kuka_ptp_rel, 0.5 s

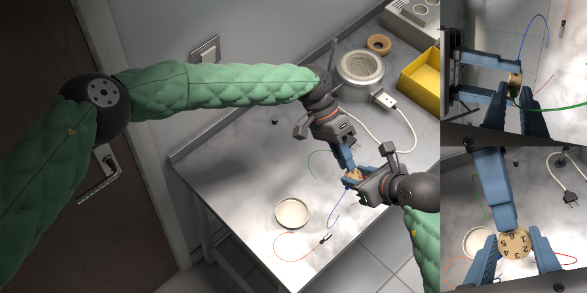R joints 0 39 -1 111 -120 64 153, 712 -397 190, 56 45 -70, 63 -77 1, 39. L joints 84 -13 -123 50 158 -64 163, 733 -379 207, -55 -45 -70, 56 42 -71, 16. Torso joints 927. Camera 158 -187 1190, 52 9 -85, 8 -100 -6

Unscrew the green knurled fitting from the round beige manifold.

R: PTP_REL {A1 0.00, A2 -0.04, A3 -0.04, A4 -0.09, A5 0.02, A6 -0.07, A7 -0.11}
R: GRIP(29.4)
L: PTP_REL {A1 -16.07, A2 4.46, A3 34.61, A4 0.11, A5 -41.86, A6 -11.95, A7 -48.16}
SET_torso({t1 0.9})
